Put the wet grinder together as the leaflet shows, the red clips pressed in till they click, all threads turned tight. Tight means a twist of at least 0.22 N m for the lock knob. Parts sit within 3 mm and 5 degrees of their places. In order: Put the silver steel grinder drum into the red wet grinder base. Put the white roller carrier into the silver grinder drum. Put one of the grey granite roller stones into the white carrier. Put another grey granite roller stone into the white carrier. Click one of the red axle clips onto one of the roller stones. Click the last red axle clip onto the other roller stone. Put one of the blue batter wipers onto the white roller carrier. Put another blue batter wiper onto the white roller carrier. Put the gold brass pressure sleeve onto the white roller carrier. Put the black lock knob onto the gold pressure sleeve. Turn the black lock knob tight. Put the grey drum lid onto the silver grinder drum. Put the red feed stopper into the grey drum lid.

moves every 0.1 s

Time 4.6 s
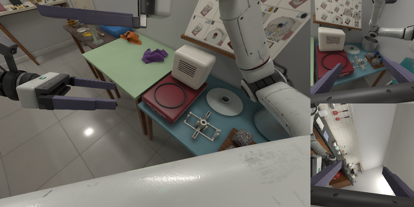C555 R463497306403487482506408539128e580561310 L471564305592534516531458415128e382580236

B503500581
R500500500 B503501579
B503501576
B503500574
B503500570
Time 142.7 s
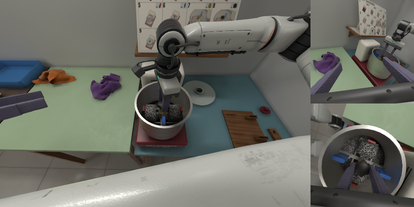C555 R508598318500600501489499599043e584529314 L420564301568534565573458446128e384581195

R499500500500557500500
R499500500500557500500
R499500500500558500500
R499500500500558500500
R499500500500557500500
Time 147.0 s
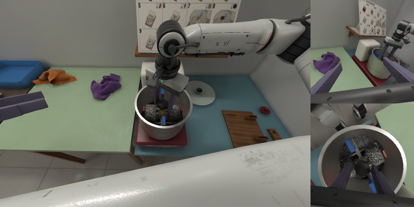C555 R509599318500600500413500550057e584530314 L420564301568534565573458446128e384581195

R500500500500443500500
R500500500500443500500
R500500500500443500500e500499500
R500500500500443500500
R500500500500446500460
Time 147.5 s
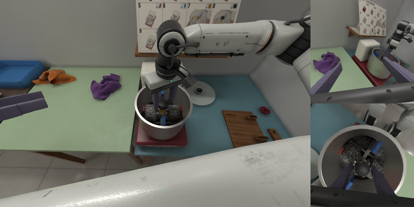C555 R509599318500600500410500456057e584531314 L420564301568534565573458446128e384581195

R500500500500467500460
R500500500500489500460
hold
R500500500500500500460
R500500500500500500490
R500500500500500500490
R500500500500500500490
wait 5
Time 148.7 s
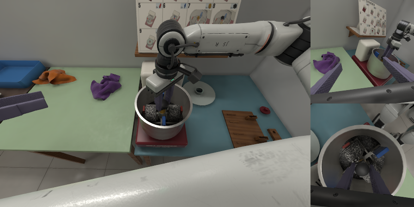C555 R509599318500600500427499432043e584531314 L420564301568534565573458446128e384581195

R500500500500525500500
R500500500500549500500
R500500500500557500500e499497500
R500500500500558500500
R500500500500559500500
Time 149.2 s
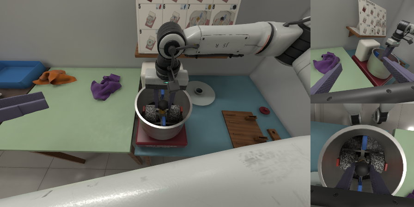C555 R509600318499600500401499516043e584531314 L420565301568534565573458446128e385581195

R500500500500559500500e498497500
R500500500500559500500
R500500500500558500500
R500500500500558500500
R500500500500559500500e498495500
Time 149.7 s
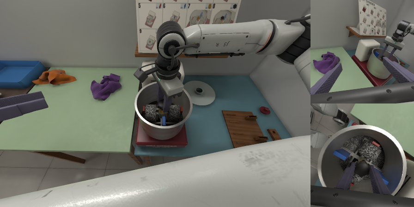C555 R509599318500600501471499596043e584530314 L420564301568534565573458446128e384581195

R500500500500559500500
R500500500500558500500
R500500500500558500500
R500500500500559500500
R500500500500559500500
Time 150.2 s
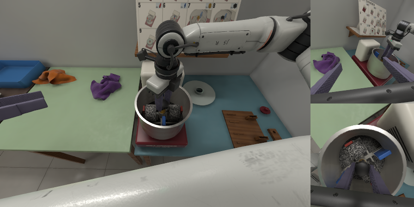C555 R509599318500600501565499576043e583529314 L420564301568534565573458446128e384581195

R500500500500558500500e498495500
R500500500500558500500
R500500500500559500500
R500500500500559500500
R500500500500558500500
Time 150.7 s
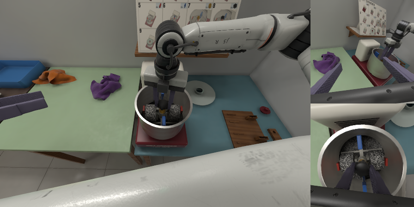C555 R509599318501600500597499475043e583527314 L420564301568534565573458446128e384581195

R500500500500558500500e501495499
R500500500500555500514
R500500500500534500500
R500500500500512500500
hold
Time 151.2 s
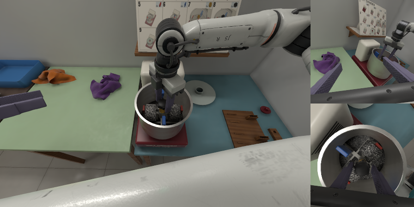C555 R509598318501600500553499415057e583525314 L420563301568534565573458446128e384581195

hold
hold
R500500500500475500500
R500500500500451500500
R500500500500443500500
R500500500500443500500e501500500
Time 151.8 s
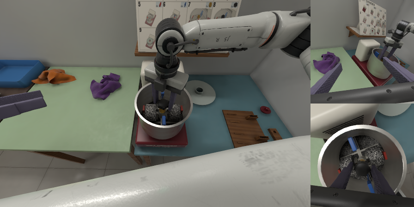C555 R509598318501600500591499459057e583526314 L420563301568534565573458446128e384581195

R500500500500443500500
R500500500500443500500
R500501500500443500500
R500500500500443500500
R500500500500443500500
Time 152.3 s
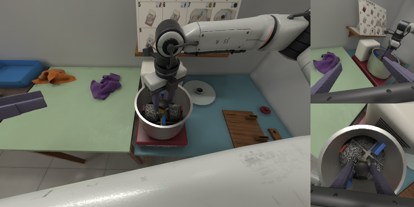C555 R509598318501600501579499562057e583528314 L420563301568534565573458446128e384581195

R500500500500443500500e500501500
R500500500500442500500
R500500500500442500500
R500500500500443500500
R500500500500443500500e500500500
